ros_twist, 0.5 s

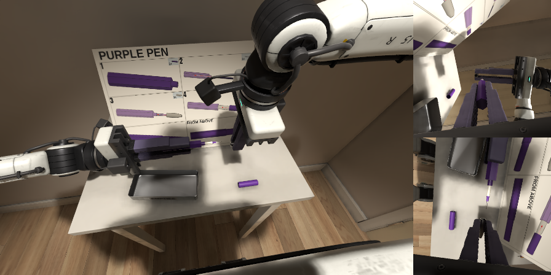R 380 -119 120, 21 0 -98, 98 -1 21, 11. L 378 8 131, 0 -100 0, 0 0 100, 15. Base. Head -8 50. Camera 145 -11 433, 64 -9 -77, -14 -99 0

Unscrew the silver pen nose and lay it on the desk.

right_twist: {linear: {x: 0.002, y: -0.064, z: -0.193}, angular: {x: 0.00, y: 0.37, z: 0.00}}
right_gripper: {position: 0.007}
left_twist: {linear: {x: 0.000, y: 0.000, z: 0.000}, angular: {x: 0.00, y: 0.00, z: 0.00}}
left_gripper: {position: 0.008}
cmd_vel: {linear: {x: 0.000, y: 0.000}, angular: {z: 0.000}}
head: {pan: 0.00, tilt: 0.00}
